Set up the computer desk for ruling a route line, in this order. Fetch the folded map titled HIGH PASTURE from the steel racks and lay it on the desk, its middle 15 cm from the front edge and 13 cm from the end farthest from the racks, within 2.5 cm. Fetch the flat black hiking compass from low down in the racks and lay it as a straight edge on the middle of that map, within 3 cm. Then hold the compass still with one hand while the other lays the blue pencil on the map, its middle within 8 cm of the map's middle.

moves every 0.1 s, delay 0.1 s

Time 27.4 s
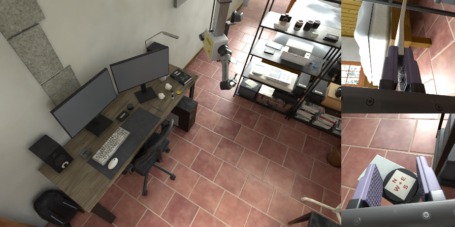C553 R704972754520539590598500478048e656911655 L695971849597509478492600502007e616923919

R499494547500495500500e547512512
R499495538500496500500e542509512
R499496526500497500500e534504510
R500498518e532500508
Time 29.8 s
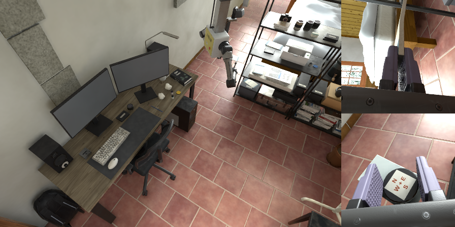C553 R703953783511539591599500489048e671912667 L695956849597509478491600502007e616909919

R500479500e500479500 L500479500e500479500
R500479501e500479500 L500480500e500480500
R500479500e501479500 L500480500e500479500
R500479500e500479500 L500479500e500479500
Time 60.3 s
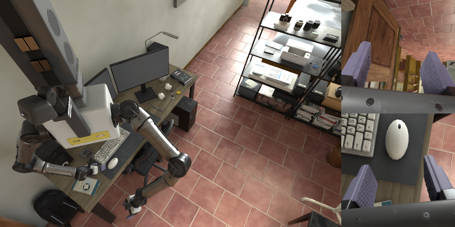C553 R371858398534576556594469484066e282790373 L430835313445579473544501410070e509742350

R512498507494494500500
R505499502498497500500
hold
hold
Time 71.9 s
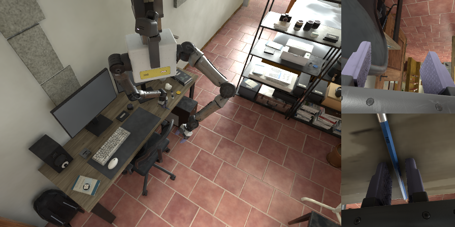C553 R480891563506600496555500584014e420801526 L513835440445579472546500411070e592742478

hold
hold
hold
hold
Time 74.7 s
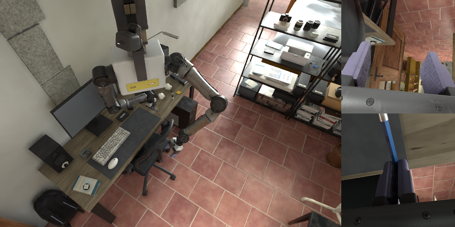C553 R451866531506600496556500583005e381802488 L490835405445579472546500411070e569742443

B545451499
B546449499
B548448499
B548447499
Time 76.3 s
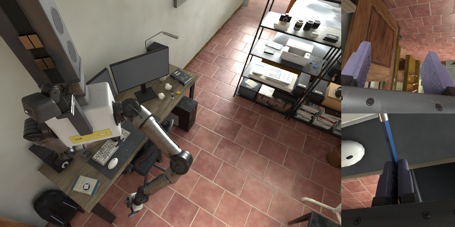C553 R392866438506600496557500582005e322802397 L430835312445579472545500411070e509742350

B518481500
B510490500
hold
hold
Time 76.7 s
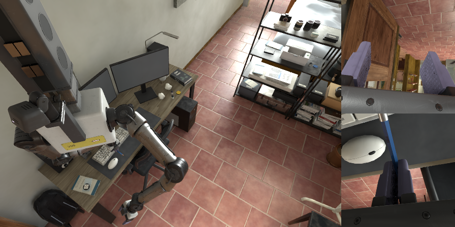C553 R388866432506600496557500582005e318802391 L426835306445579472545500411070e506742344

hold
hold
hold
hold
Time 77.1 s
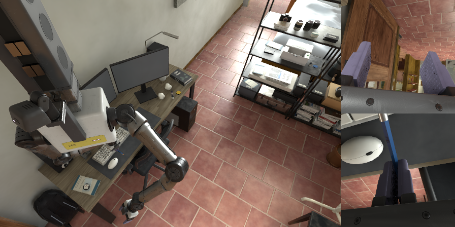C553 R388866433506600496557500582005e318802391 L427835307445579472545500411070e506742344

R494500494500503500500 L494504504
R487499487500507500500 L486508509
R476499477500513500500 L474514516500501500500
R469499469500517500500 L466519521
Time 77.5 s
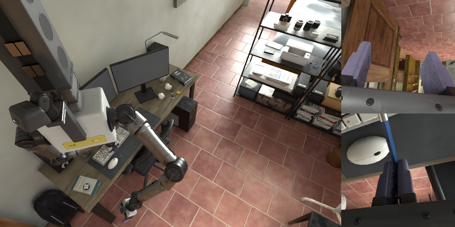C553 R383866427506600496565499576005e311801389 L421839311445579473544500410070e504749346

R464499463500520500500e459493482 L460522524
R462498461499521500500e458490482 L459523526500501501500
R463498461499521501500e458487484 L459523526
R462499462500521501500e459485485 L459523526500501500500
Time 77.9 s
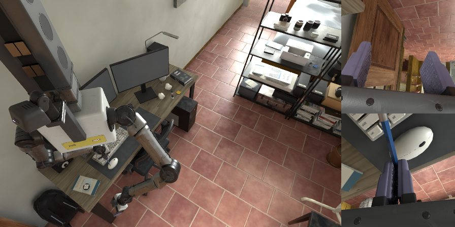C553 R367865411504600494585500552005e293797382 L403849322444578473543500410070e495766351

R461500462500521500500e460483485 L458523526
R461500461499521500500e462481486 L459523526499501500500
R461501462499520500500e464479486 L459523526
R461502464500519500500e466478486 L459524527500501500500
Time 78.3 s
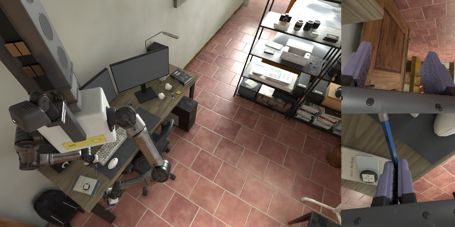C553 R349865394502600493597500523005e276789375 L385859333444578474542500409070e481781358

R459503464500519500500e468477486 L458523526
R459503464500519500500e470476486 L459522526500501500500
R460503464500519500500e473475486 L459521527
R461504465499518500500e476476487 L458519527500501500500
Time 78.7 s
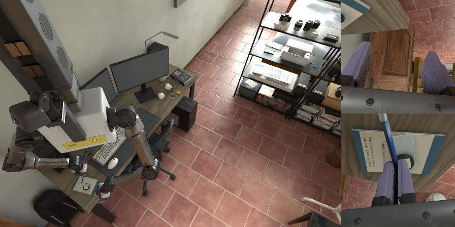C553 R332866379500600493600500494005e262778369 L367869345443578475541500409070e464793365

R465509469499516500500 L456515527
R471516474500514500500 L456513527
R481526483500510500500 L456511528
R490534491500505500500 L458511527e456508520
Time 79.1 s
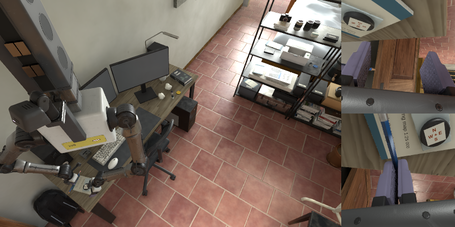C553 R319873367498600493596500473005e258773366 L348875357443578475540500408070e445800375

R497531497 L464511523e460505517
R500522499 L472511517e466503516
R501510500 L483512510e476502512
R501503500 L492513505e484501507
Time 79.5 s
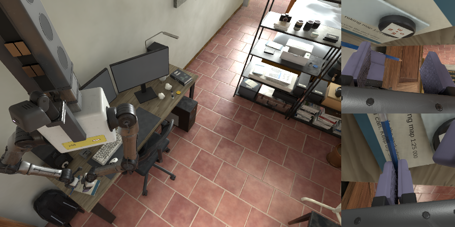C553 R318883367498600493596500472005e262778367 L335880365443578475540500408070e431801382

L499513501e490500505
L500511500e492499504
L500508500
L500506500
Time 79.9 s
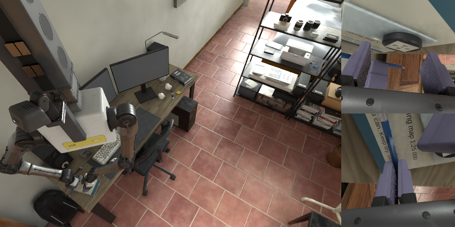C553 R318883367498600493596500472005e262778367 L334885366443578475540500408070e427801384

hold
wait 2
L500500500500500500475
hold
hold
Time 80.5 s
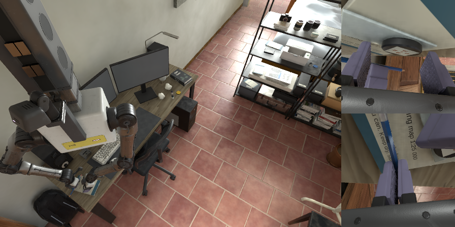C553 R318883367498600493596500472005e262778367 L334886366443578475540500408070e426801384

hold
hold
hold
hold
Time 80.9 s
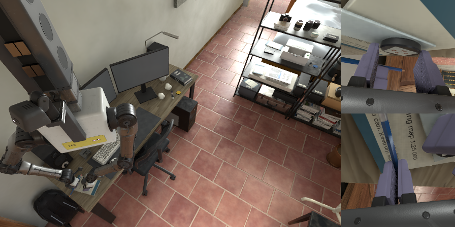C553 R318883367498600493596500472005e262778367 L334886366443578475540500408048e426801384

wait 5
R500502500
R500505500
R500508500
R500509500
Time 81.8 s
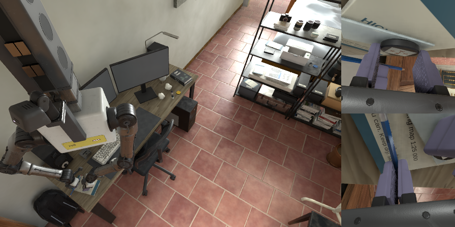C553 R318885367498600493596500472005e263779367 L334886366443578475540500408047e426801384

R500509500
R500508500
R500507500
R500505500
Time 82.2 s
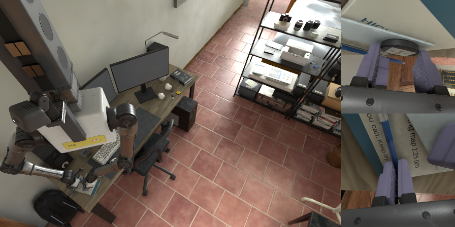C553 R318888367498600493596500472005e265781368 L334886366443578475540500408047e426801384

R500503500
hold
hold
R500501500500501500515
hold
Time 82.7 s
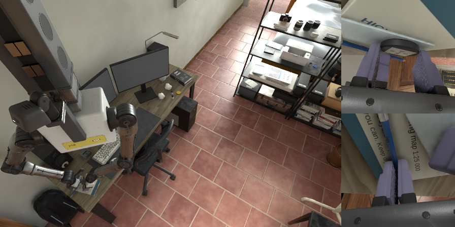C553 R318889367498600493596500472005e266781368 L334886366443578475540500408047e426801384

hold
hold
hold
hold
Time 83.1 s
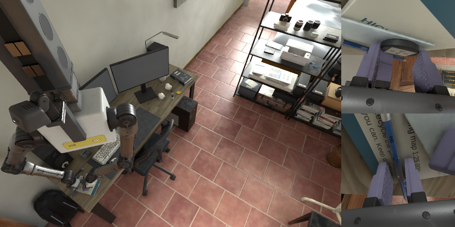C553 R318890367498600493596500471020e266781368 L334886366443578475540500408047e426801384

hold
hold
hold
hold
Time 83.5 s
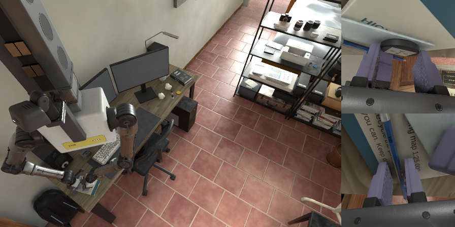C553 R318890367498600493596500471020e266781368 L334886366443578475540500408047e426801384

R500499500
R500496500
R500490500
R500485500e492493494
R500480502
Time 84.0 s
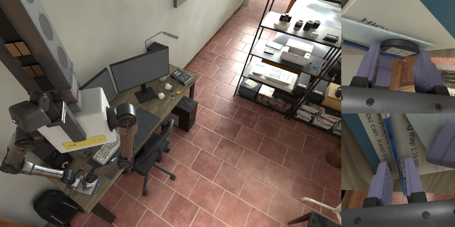C553 R318886367498600493596500471020e264779367 L334886366443578475540500408047e426801384

R502476506
R503472514
R505468519
R506470519
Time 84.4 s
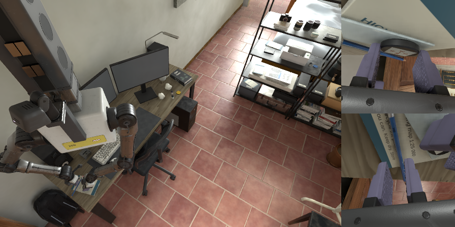C553 R319873372498600493596500471020e258774369 L334886366443578475540500408047e426801384

R505478515
R503488508
hold
R500499500
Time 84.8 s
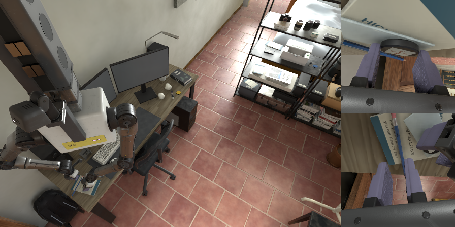C553 R321867376498600493596500471020e256772371 L334886366443578475540500408047e426801384

R500500500
hold
hold
R500500500500500500540 L501500500500500500519
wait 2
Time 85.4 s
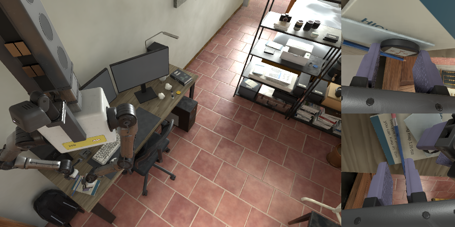C553 R321867376498600493596500471020e256772371 L335886366443578475540500408052e426801384

hold
hold
hold
hold
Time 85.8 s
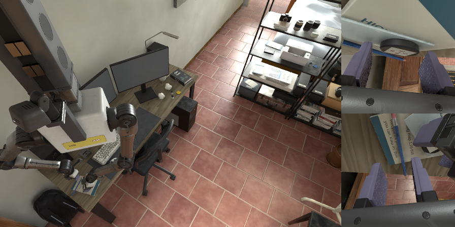C553 R321867376498600493596500471045e256772371 L335886366443578475540500408066e426801384

hold
hold
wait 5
L500499500
L500495500
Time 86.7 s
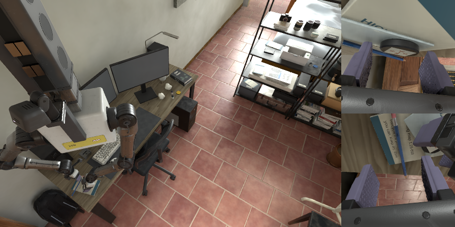C553 R321867376498600493596500471060e256772371 L335886366443578475540500408066e426801384

L502491501
L506485502
L510479504
L517473508
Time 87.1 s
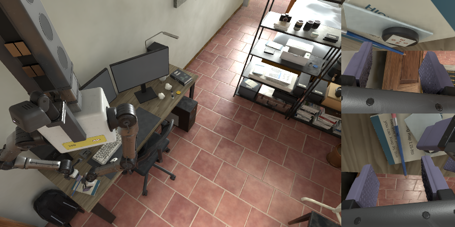C553 R321867376498600493596500471060e256772371 L337879366443578475540500408066e434802383

L524469511e540499497
L529467513e543498498
L530468513e542497501
L523476511
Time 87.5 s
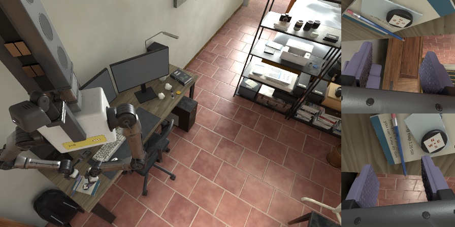C553 R321867376498600493596500471060e256772371 L349865372443578475540500408066e452801382

L515484507
L507492503
hold
hold
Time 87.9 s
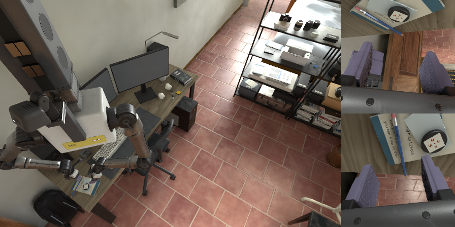C553 R321867376498600493596500471060e256772371 L353861373443578475540500408066e457800383

hold
hold
hold
hold
